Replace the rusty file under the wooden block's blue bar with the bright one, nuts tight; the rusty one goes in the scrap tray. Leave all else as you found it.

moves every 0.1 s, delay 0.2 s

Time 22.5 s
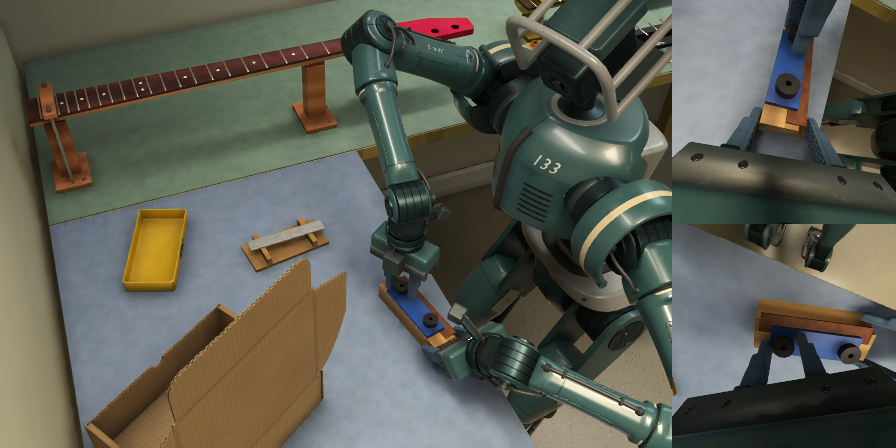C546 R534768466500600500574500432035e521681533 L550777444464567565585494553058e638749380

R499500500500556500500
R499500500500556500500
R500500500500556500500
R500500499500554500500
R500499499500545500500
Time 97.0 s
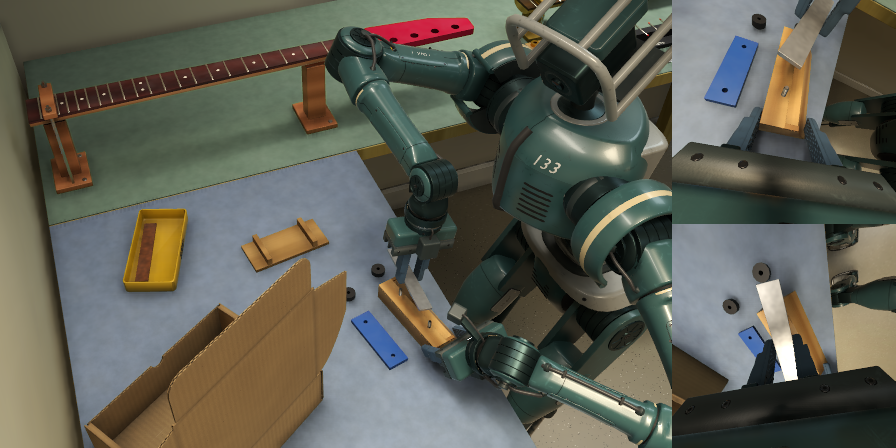C546 R537760467487599492594515530024e513693538 L549777444463567565584494554057e638749380

R511512493501492501500
R504509497
R501503499
R500500500500500500500
hold
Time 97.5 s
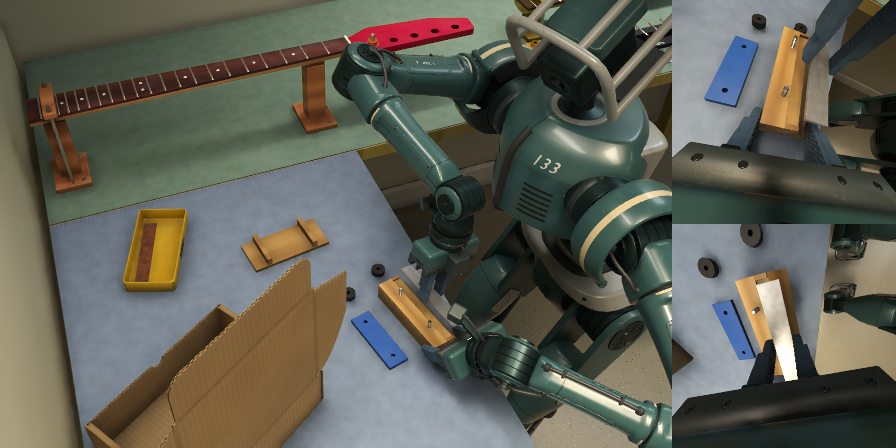C546 R546764461486599491583517552024e516694529 L549777444463567565584494554057e638748380

R500501500
R498505500
R496510501
R495512500
R495512500500499500500
R497510500
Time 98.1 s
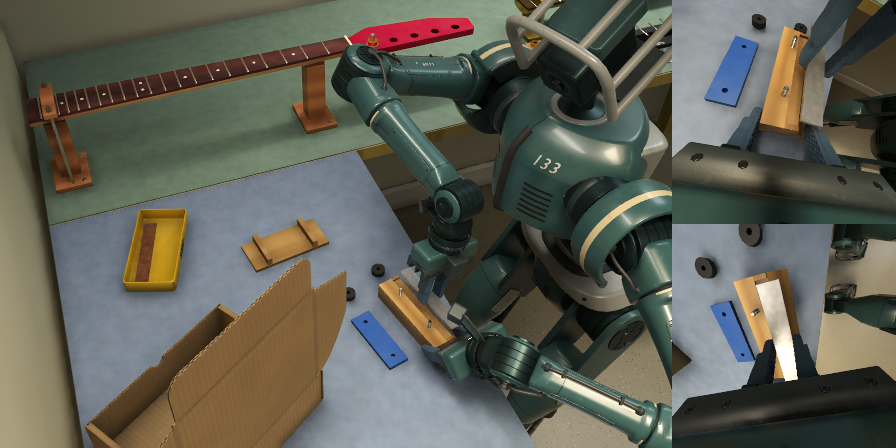C546 R546767461486599491583517552024e515695529 L549777444463567565584494554057e638748380

R498508500
R499505499
R498503498
hold
R498502498
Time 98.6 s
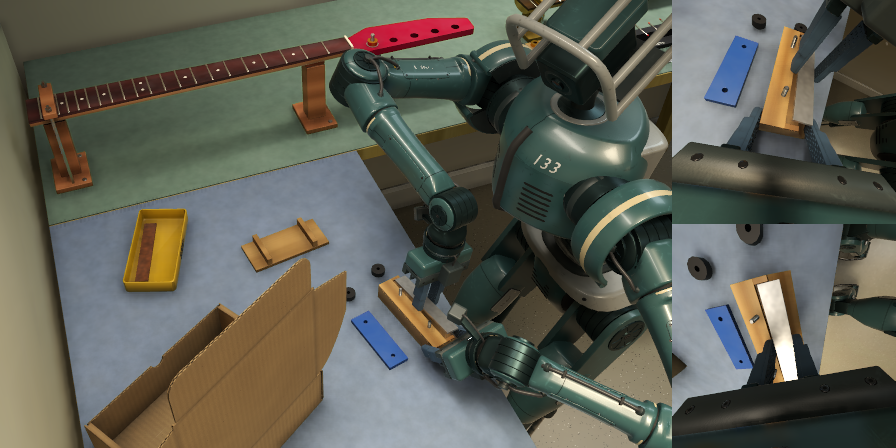C546 R544770461486599491583517553024e515698529 L549777444463567565584494554057e638748380

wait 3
R500499500
hold
hold
R500501500
R499501499
hold
hold
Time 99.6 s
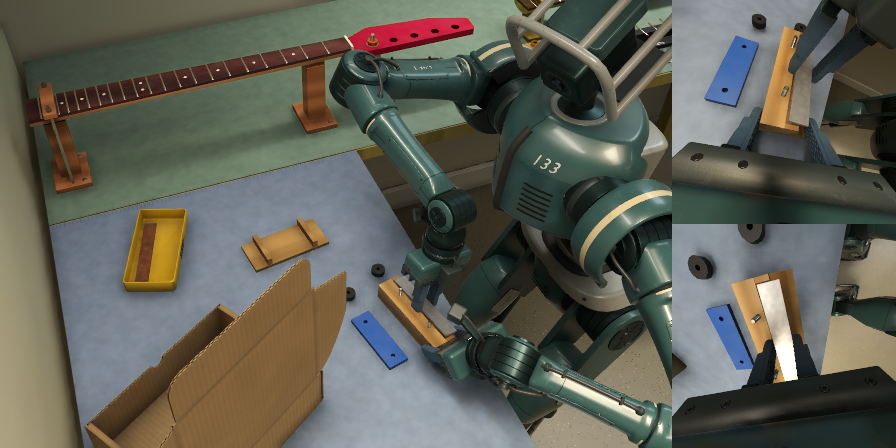C546 R544771460486599491583517553024e515698528 L549777444463567565584494554057e638748380

hold
R500500500
R501499501
hold
R500501500
R499501499
R498501499
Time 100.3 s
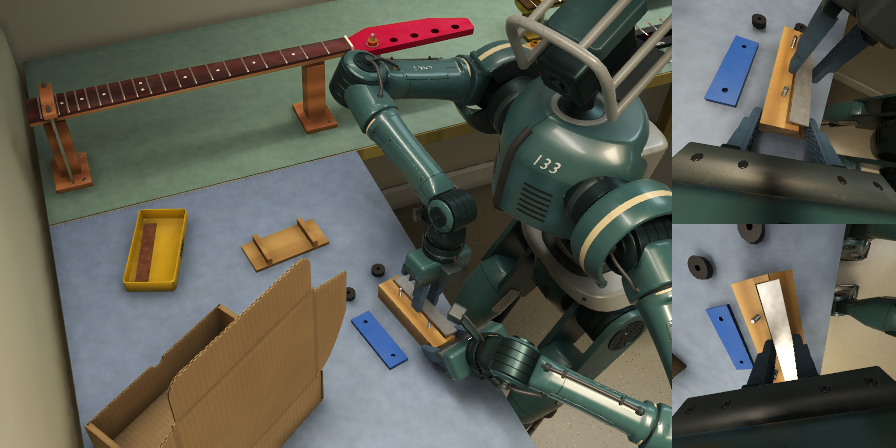C546 R544771460486599491583517553024e515698528 L549777444463567565584494554057e638748380

hold
hold
hold
R499501499497500504500
R500501499495500508500
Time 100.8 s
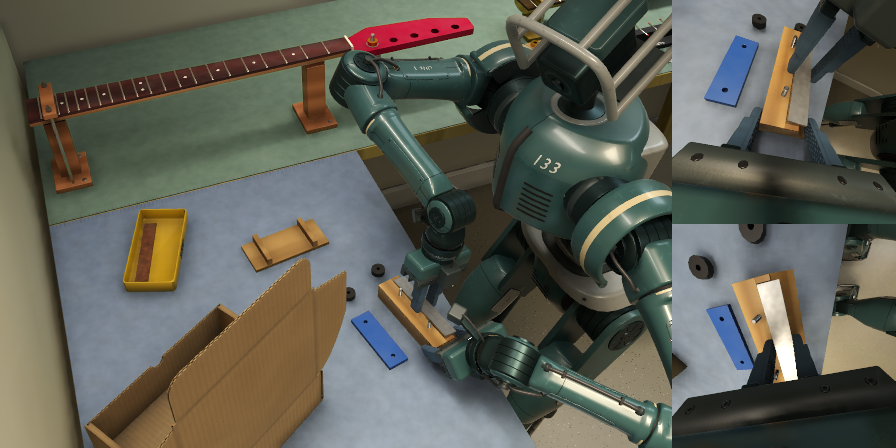C546 R544771460486599491583517553024e515698528 L549777444463567565584494554057e638748380

R500501499494500509500
R500501499495500507500
R500501500497500504500
hold
hold
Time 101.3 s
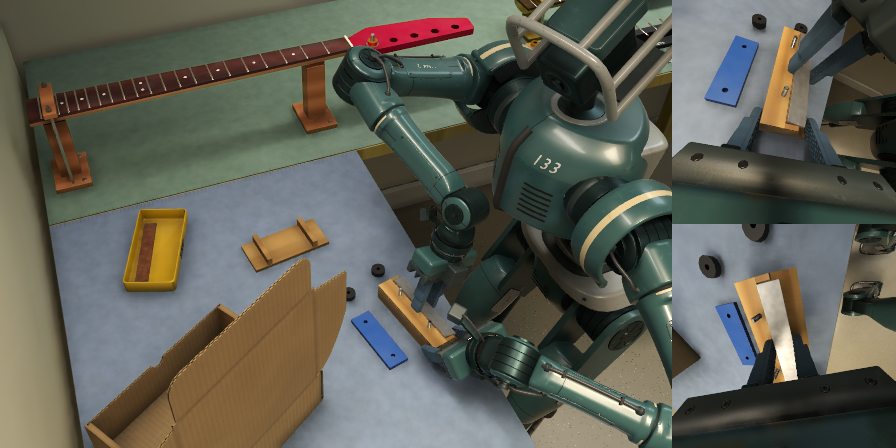C546 R543771460473595484580531551024e516695527 L549777444463567565584494554057e638748380

hold
R500501500500500499510
R500501500500500499504
hold
hold
hold
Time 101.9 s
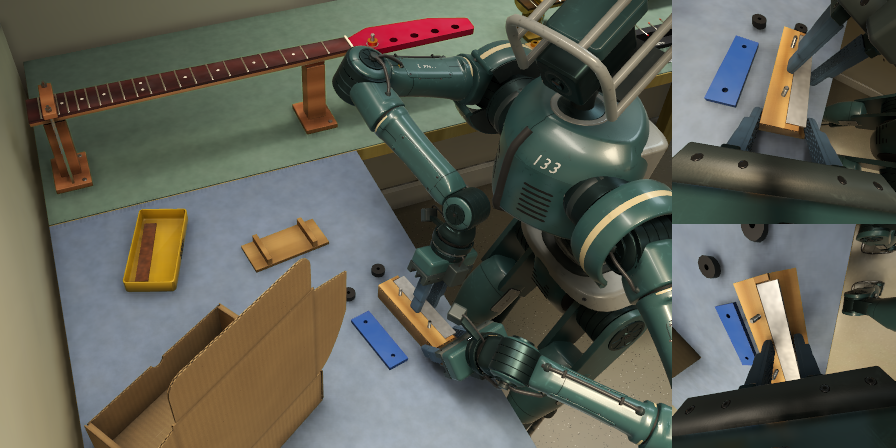C546 R544772460474595483580531551028e516695527 L549777444463567565584494554057e638748380

hold
R501493501500500500527
R502486501501500499500
R498479498503500496500
R491476493505500492500
R477483485506500491500
R465495477506500491500
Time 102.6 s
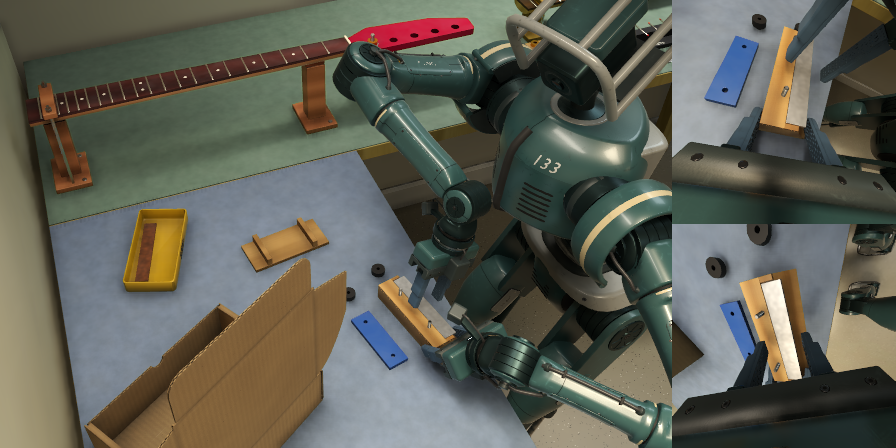C546 R544766460476596485581528552050e516693529 L549777444463567565584494554057e638748380

R461501475505500491500
R465501477505500492500
R475500483505500492500
R484501489505500492500
R492501494
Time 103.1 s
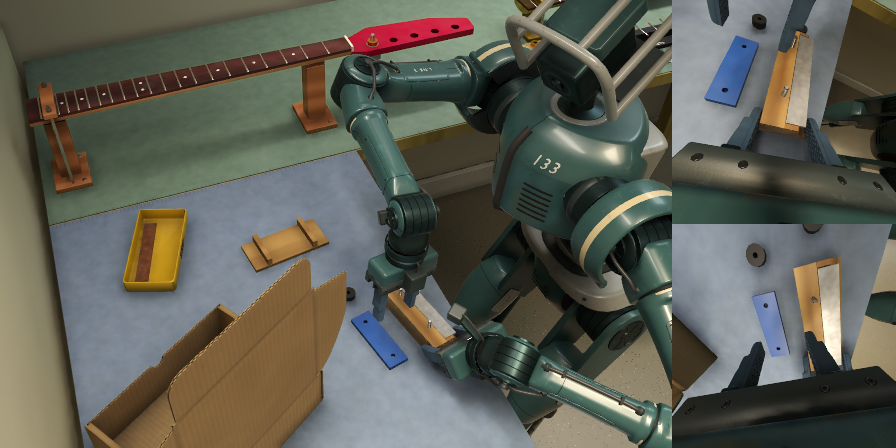C546 R528762450493600495584509554055e515700526 L549777444463567565584494554057e638748380

R497500498501500499500
hold
R499500500
R500502500500500500494
R500510500
